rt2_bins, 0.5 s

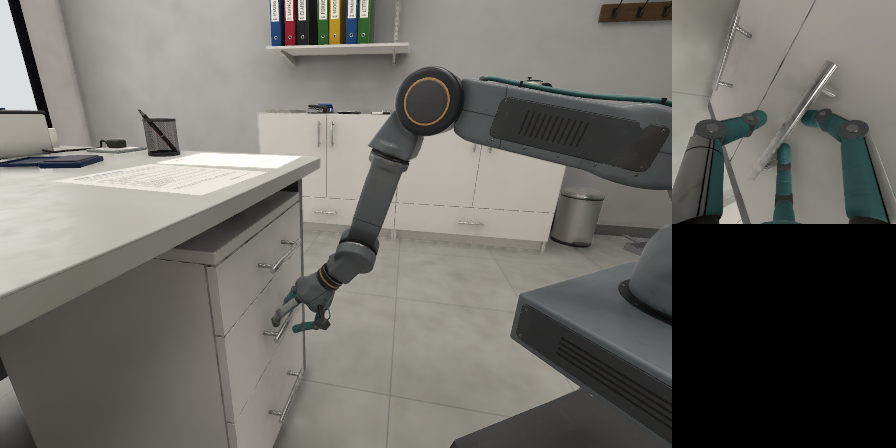R 548 450 64, 37 52 -77, 44 63 64, 45, tips 0 -31 147, 26 16 147, -27 15 147. Camera -91 606 528, 87 -38 -33, -39 -92 1

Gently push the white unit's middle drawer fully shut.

0 107 98 171 128 128 128 173 128 128 128 128 128 128 128 128 128
